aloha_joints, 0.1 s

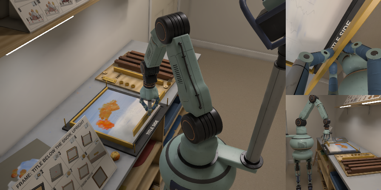R joints 128 31 123 9 30 135, -271 -322 128, 0 0 -100, 3 100 0, 28, tips 0 -7 145, 26 15 145, -26 15 146. Torso joints 299. Base. Camera 870 148 1110, -74 -33 -59, -41 91 1
[2.241, 0.549, 2.146, 0.166, 0.523, 2.356, 0.20, 0.000, -0.007, 0.145, 0.026, 0.015, 0.145, -0.026, 0.015, 0.146, 0.299, 0.000, 0.000, 0.000]

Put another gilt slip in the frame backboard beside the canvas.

[2.261, 0.578, 2.177, 0.260, 0.444, 2.248, 0.09, 0.000, 0.000, 0.142, 0.024, 0.009, 0.144, -0.026, 0.010, 0.145, 0.299, 0.000, 0.000, 0.000]
